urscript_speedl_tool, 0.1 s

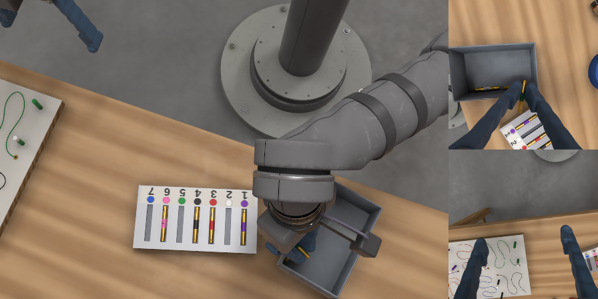R -252 644 382, 0 100 0, 96 0 -30, 124. L 119 728 68, 17 96 -23, -70 -5 -71, 6. Camera 1618, 1 96 29, 100 -1 0

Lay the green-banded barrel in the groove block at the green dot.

speedl(in_tool([0.000, 0.000, 0.000, 0.00, 0.00, 0.00]), a=5) # right
rq_move(0) # right
speedl(in_tool([-0.092, 0.092, -0.016, -0.29, 0.03, 0.66]), a=5) # left
rq_move(240) # left
